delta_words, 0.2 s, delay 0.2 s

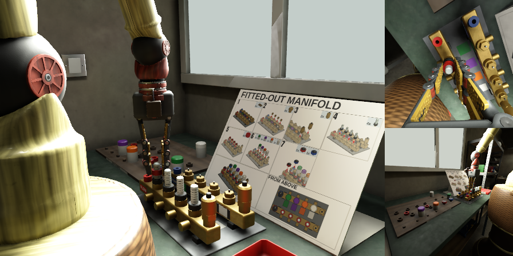R -94 257 720, 0 100 -1, 99 0 14, 24. Base. Camera 1215, -1 22 97, 100 3 0

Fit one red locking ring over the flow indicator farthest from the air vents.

R down 13 near 1 tipaway 0 close 3 B500500500
